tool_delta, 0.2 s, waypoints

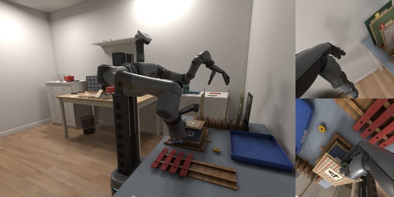R 156 256 637, 44 15 89, -3 99 -15, 0, tips 17 39 123, 24 55 124, 6 54 124, -13 42 57. L 503 115 1097, 0 100 0, -89 0 46, 96, tips 17 13 122, 29 -106 123, 6 -107 125, -18 -107 121. Base. Camera 348, -1 19 98, 100 3 0

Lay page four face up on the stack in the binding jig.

R500508501t504524490i499487494m500489494r500499500 L500500500 B500500500
